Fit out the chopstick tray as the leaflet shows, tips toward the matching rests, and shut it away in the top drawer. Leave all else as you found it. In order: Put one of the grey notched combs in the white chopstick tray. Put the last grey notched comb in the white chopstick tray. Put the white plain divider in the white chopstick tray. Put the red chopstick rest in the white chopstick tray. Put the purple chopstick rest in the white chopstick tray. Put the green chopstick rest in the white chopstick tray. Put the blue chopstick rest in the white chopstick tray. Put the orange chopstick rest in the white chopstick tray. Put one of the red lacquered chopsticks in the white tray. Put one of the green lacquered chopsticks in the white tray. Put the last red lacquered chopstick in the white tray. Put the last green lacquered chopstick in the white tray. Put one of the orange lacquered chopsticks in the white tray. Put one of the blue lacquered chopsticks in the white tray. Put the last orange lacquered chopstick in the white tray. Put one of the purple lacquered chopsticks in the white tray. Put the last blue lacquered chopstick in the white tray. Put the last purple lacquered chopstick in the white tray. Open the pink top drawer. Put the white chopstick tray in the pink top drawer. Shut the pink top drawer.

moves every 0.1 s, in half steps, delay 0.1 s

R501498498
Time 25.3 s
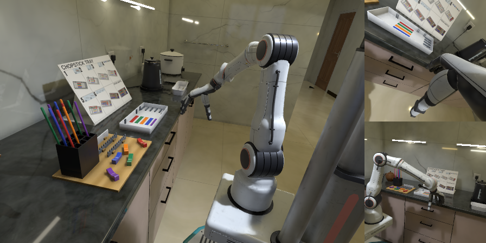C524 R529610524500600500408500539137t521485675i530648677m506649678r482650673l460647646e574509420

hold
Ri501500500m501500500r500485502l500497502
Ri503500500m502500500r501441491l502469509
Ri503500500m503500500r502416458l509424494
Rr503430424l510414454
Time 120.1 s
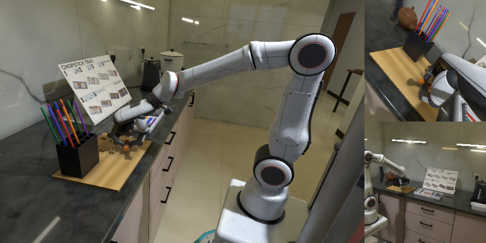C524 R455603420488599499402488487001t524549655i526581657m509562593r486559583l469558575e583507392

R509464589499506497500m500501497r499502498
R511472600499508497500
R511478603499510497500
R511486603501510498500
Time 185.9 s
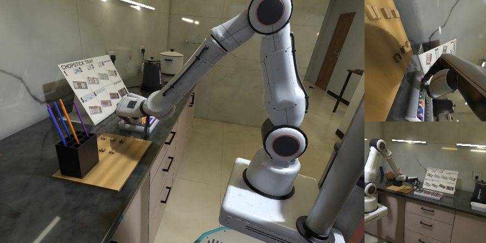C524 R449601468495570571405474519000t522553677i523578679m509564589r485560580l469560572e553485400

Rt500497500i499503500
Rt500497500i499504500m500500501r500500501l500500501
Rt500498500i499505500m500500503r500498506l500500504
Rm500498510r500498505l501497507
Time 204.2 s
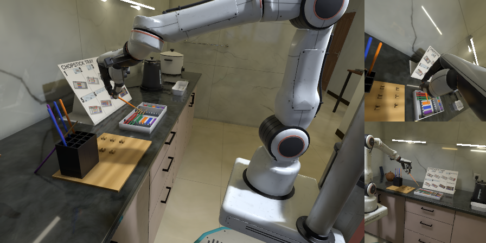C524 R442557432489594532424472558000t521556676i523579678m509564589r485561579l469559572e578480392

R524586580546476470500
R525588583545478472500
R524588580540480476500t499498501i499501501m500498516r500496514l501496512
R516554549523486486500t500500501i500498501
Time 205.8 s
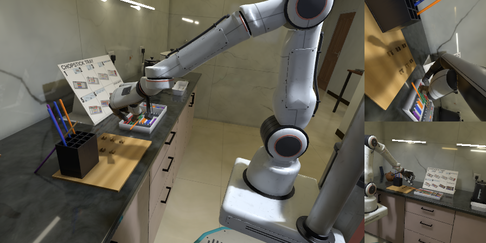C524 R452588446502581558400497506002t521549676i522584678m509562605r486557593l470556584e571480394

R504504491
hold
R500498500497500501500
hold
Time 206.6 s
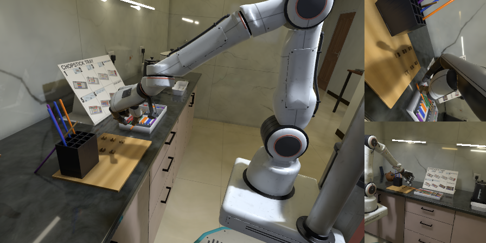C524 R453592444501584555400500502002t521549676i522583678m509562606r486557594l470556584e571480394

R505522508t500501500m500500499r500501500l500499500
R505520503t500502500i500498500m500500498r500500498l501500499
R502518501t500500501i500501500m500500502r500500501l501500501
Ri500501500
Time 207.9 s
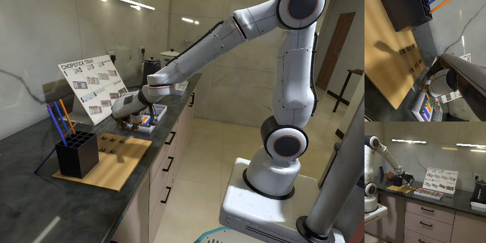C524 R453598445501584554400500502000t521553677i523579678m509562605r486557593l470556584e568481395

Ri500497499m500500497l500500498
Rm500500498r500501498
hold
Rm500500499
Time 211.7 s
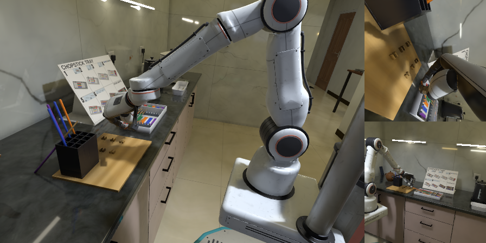C524 R448597447512581558402500520001t521550676i522582678m509562605r486557594l469555585e558483395

R502502501t500501501
hold
hold
Rt500504500i500498501
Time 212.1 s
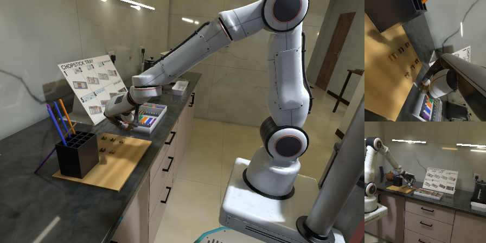C524 R448598447511583554402500520000t521551677i522582678m509562605r486557594l469555585e559483396

Rt500506500i500497501
Rt500506499i500495500
Rt500506500i501493500
Rt501503499i501495499m500500499r500500499l501501499
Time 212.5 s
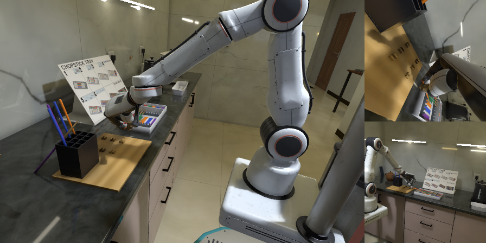C524 R448598447511583554402500520000t521555677i523580679m509562605r486557594l469555585e559483396

Ri501495498m500500497r500500497l501501498
Rm500500496r500500496l501501497
Ri500500499l500500497
hold
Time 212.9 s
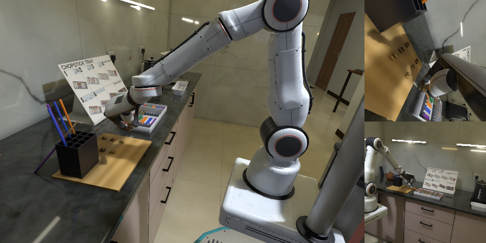C524 R448598447511583554402500520000t521552678i523575679m509562602r486557591l470556582e559483396

Rt500504499i499503501
Rt500501500i500501500r500500501l500500501
Rt500499500m500500501
Rt500497500i500499500
Rt500497500i500501500
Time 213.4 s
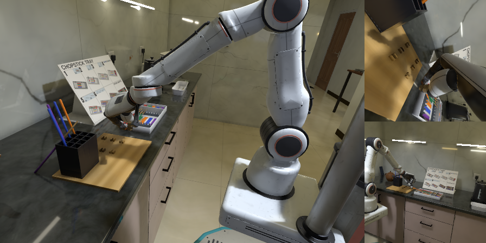C524 R448598447511583554402500520000t521552678i523577679m509562601r486557591l469556582e559483396

Rt500497500i500502500
Rt501495500i499510501m500500501r500500501l501500501
Rt501499499i499506500m500500502r500500502l501500502
Rt500502499i499503499m500500502r500500502
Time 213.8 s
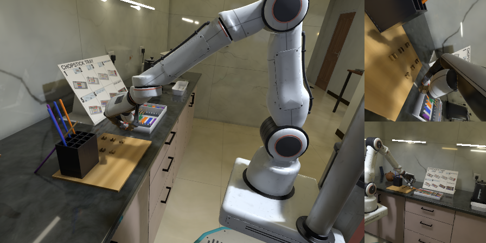C524 R448598447511583554402500520002t521548678i523580679m509562602r486557591l470556582e559483396

Rt500504499m500500502
Ri500500499r500500501l500500501
R503500499m500500501
Rt500504500i501496500
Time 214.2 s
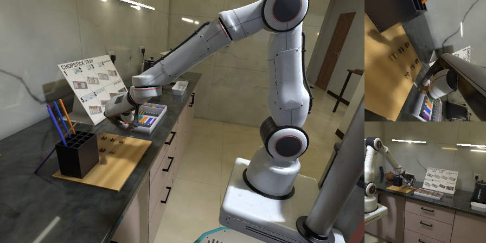C524 R448598447511583554402500520001t521550677i522582678m509562605r486557593l470556584e559483396

R502500501t500505500
R502500501t500505500i500496500
Rt500505500i500495500
Rt500502499i500497499m500500499r500500499l500500499
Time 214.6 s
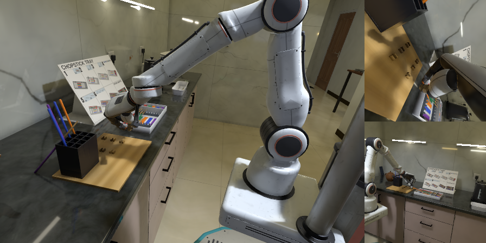C524 R448598447511583554402500520000t521554677i523579678m509562605r486557594l470556584e559483396

Rm500500497r500501497l500500498
Rm500500496l501500497
Rm500500496r500501497
Rr500500498l501500498
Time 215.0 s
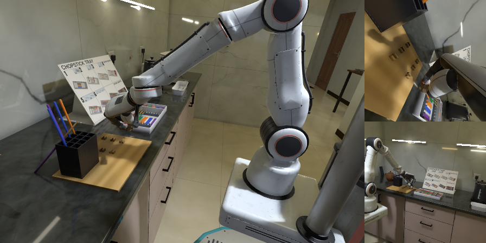C524 R448599447511583554402500520000t521554677i523578678m509562603r486558591l470556582e559483396

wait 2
Rt501504499i501497499m500500499r500500499
Rt501505499i501496499m500500497r500501497l500501498
Rm500500496r500501496l500501497
Ri500495499m500500496r500501496l500501497
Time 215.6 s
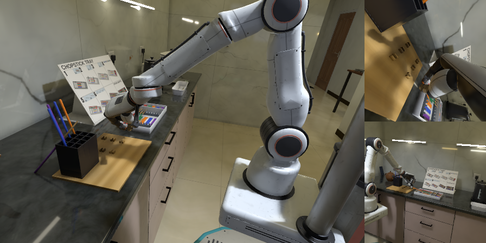C524 R448598447511583554402500520000t522554676i523578678m509562599r486558588l470556580e559483396

Rt500505498m500500496r499501497l500501497
Ri501494498m500500497r499501497
hold
hold
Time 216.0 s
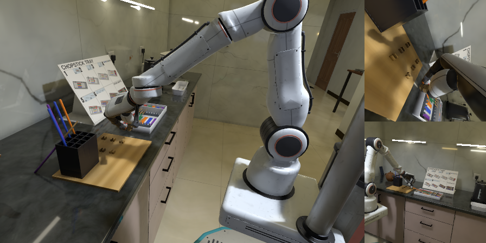C524 R448598447511583554402500520000t521554676i523578678m509563594r486559584l469558576e559483396

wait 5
Rt501508498i501494498m500501498r500501498l501501498
Ri501493498m500501497
Rm500501496r500501497l500501498
Rr500502498
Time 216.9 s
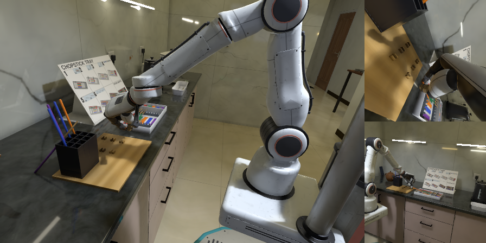C524 R448598447511583554402500520000t521555676i524577678m509564592r486560582l469559574e559483396

Rl500500499
hold
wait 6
R502496501503500499500
R502494501508500498500
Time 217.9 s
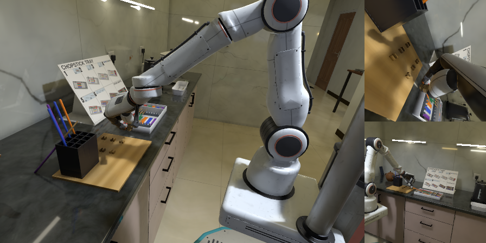C524 R448598447511583554402500520000t521555676i524577678m509564590r486561580l469559573e559483396

R500492500511500498500
R500492500516500498500
R502492501519500496500
R503492499522500495500
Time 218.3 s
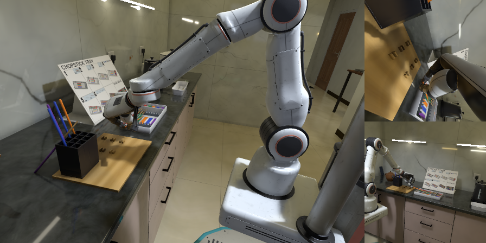C524 R448597447512579560402500520000t521555676i524577678m509564590r486561580l469559573e558483395

R500492500518500498500
R500492500514500497500
R502494501509500497500
R502494501508500498500
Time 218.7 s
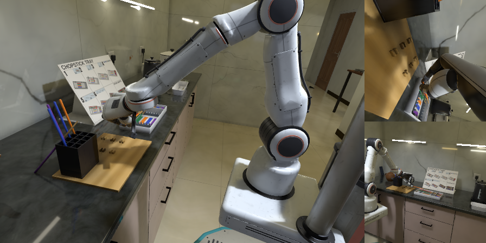C524 R448595448514570570402500520000t521555676i524577678m509564590r486561580l469559573e555484394

hold
hold
hold
R508498520502500508500
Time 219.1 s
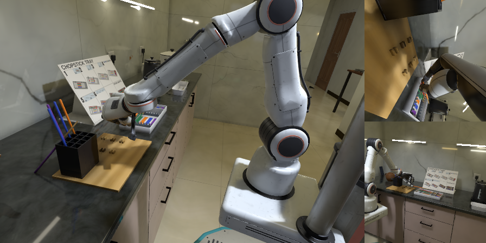C524 R448594448514567573402500520000t521555676i524577678m509564590r486561580l469559573e554485393

R514496540502500516500
R519496551502500523500
R518496553503498528500
R518498553505498529500
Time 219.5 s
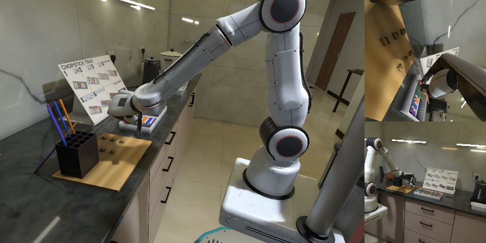C524 R450594457506567574403487520000t521555676i524577678m509564590r486561580l469559573e557484395

R518496550504500527500
R515498546502500523500
R513498539502500518500
R509500523
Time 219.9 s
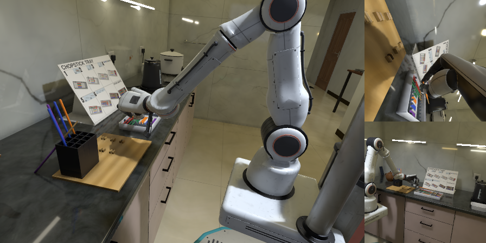C524 R452593467493566575407468519000t521555676i524577678m509564590r486561580l469559573e559483398

R505500508
hold
hold
R503514499496502502500
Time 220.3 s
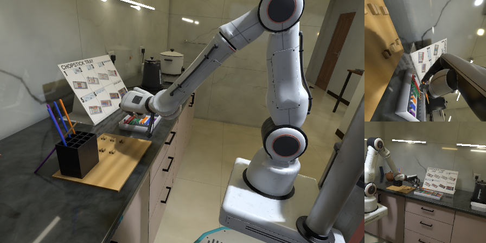C524 R453593469491565575408466519000t521555676i524577678m509564590r486561580l469559573e559483399

R503530499491502503500t502507498m500500499r499500499
R503530499
R503520499497500501500
R503516499
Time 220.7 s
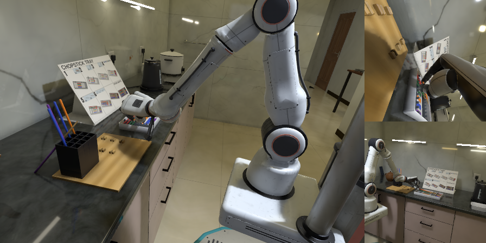C524 R453599469491568573408466521000t522554676i524577678m509564589r485561579l469559573e556484400

R502514501
hold
hold
hold
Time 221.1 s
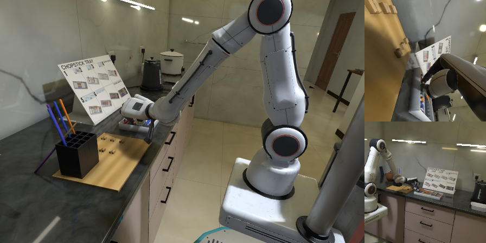C524 R453602469491568572408466521000t522554676i524577678m509564589r485561579l469559573e553485401

hold
R502486501
R502472501
R503464499
R501468498
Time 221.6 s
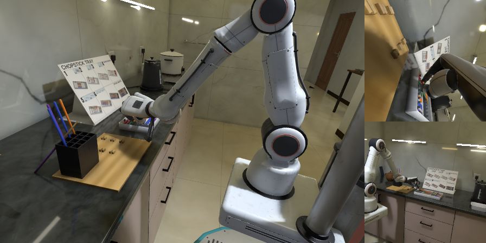C524 R453599469491568572408466521000t522554676i524577678m509564589r485561579l469559573e556484400

R500480500
hold
hold
hold
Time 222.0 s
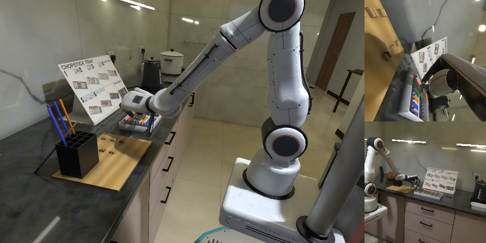C524 R453595469491568572408466521000t522554676i524577678m509564589r485561579l469559573e559483399

hold
hold
R501500498
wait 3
R504512501499496502500
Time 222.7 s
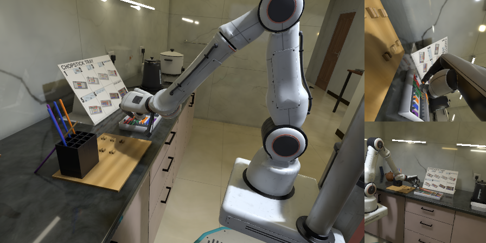C524 R453595469491568572408466521000t522554676i524577678m509564589r485561579l469559573e559483399

R504526501
R503526502
R502518501500498500500
R503514499
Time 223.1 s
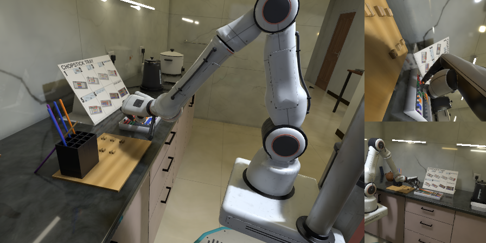C524 R453599469489569572408465520000t522554676i524577678m509564589r485561579l469559573e556484400

R503512499
R501508498
hold
hold
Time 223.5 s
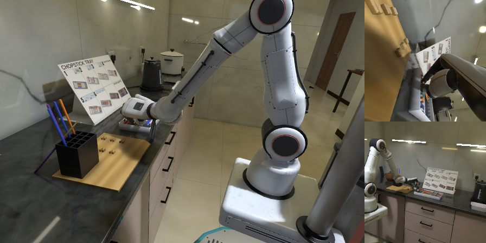C524 R453602469489569572408465519000t522554676i524577678m509564589r485561579l469559573e554485401

hold
Rt500504499i500496499
Rt500501500i500499500
Rt500499500i500501500
Rt500498500i500502500
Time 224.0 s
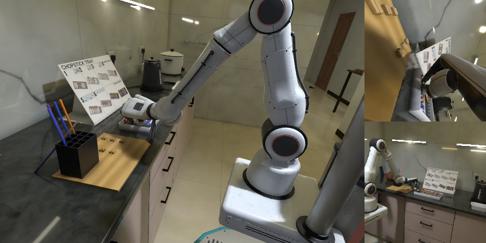C524 R453602469489569572408465519000t522554677i523578679m509564589r485561579l469559573e554485401

Rt500498500i500502500
Rt501497500i500503500
Rt500497500i499504500m500500501r500500501l500500501
Rt500498500i499504500m500500503r500499502l500500504
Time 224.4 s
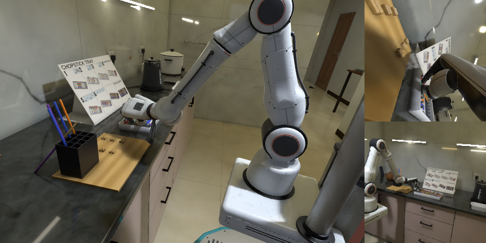C524 R453602469489569572408465519000t522551677i523580678m509564589r485561579l469559573e554485401

Rm500498510r500497509l500499505
Rm500499506r500499506l501499505
R501482498t500501500i500499500r500500505l501500502
R500456493499500502500m500500503r500500503l501500502
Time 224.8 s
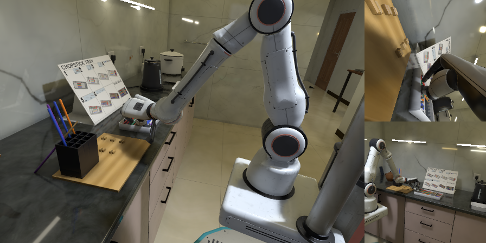C524 R453602469489569572408466519003t522549677i523584679m509563597r485559587l468558578e554485401

R494436472492504505500m500500503l500500502
R487434444482510510500m500500503r500500503l500500502
R480436420474514514500m500500503r500500503l500500502
R478440414469516518500m500500503
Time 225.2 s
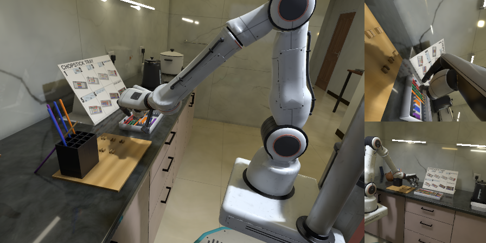C524 R451589460488574566411463526001t522550677i523582679m509563600r485559590l468558581e563482397

R478442414465518520500m500500503r500499502l501499501
R479444415462520521500m500500503r500499502l501499501
R479442415459522523500l501499501
R481444416458522525500m500499502r500499501l501499501
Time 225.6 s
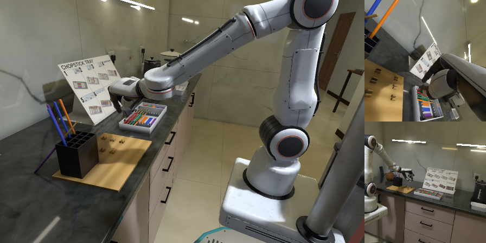C524 R446578440483587546423459549001t522550677i523582679m509562604r486558593l469557582e573480392

R481446416458522525500l501499501
R481446416456522524500l501499501
R481444416455522525500l500499501
R481446416456522524500
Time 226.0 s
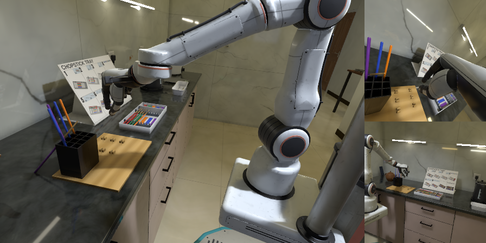C524 R441566420471593521441465572000t522550677i523582678m509562605r486557594l470556584e578480391

R481448416459520523500l500500501
R481450416460518521500
R481450416462518521500
R480448413465518520500
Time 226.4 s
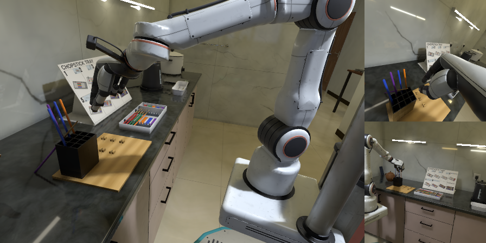C524 R436555400456590499458480589000t522550677i523582678m509562605r486557594l469556584e580480391

R482456421471514515500
R486464438479510510500
R490476460486506507500
hold
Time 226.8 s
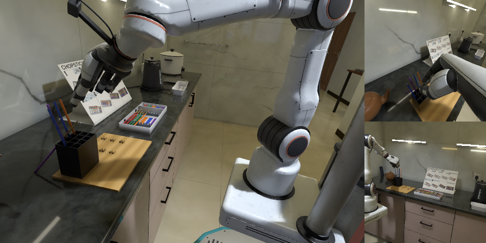C524 R432546383446583488469493595000t522550677i523582678m509562605r486557594l469556585e578480390

R501498498
hold
hold
R476504494
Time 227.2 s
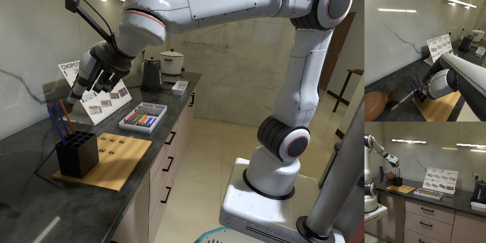C524 R431545382445583487469495595000t522550677i523582678m509562605r486557594l469556585e578480390

R448508485
R437514480
R445516481
R467520488
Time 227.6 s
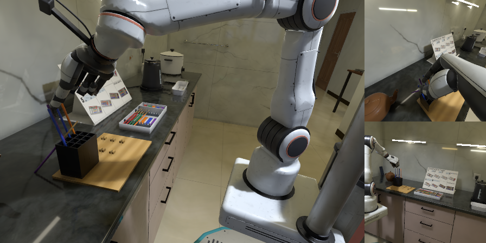C524 R421548379446583487469495595000t522550677i523582678m509562605r486557594l469556585e569481387

R489522498
R502522504
R507520504
R505512503
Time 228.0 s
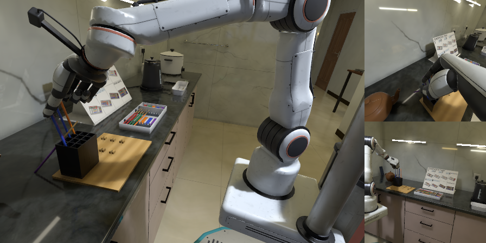C524 R418552378446583487469495595000t522550677i523582678m509562605r486557594l469556585e564482386

hold
hold
Rt499503500i500496500
Rt500505500i501494500
Rt500505500i501494500
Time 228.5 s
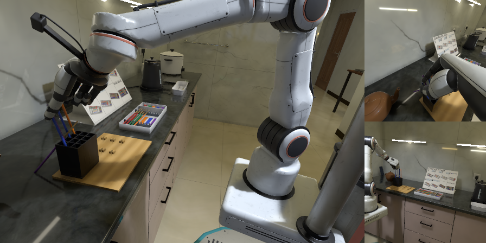C524 R418554378445583487469495595000t522551677i523582679m509562605r486557594l469556585e564482386

Rt500505500i501494500
Rt500502499i500496499m500500499r500500499l501500499
Rm500500497r500501497l501500498
Ri500497498m500500496r500501496l501500497
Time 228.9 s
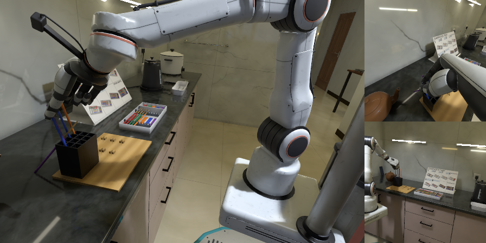C524 R418554378445583487469495595000t521554677i523578679m509562605r486557594l469556584e564482386

hold
hold
Rm500500498r500500498l500501499
hold
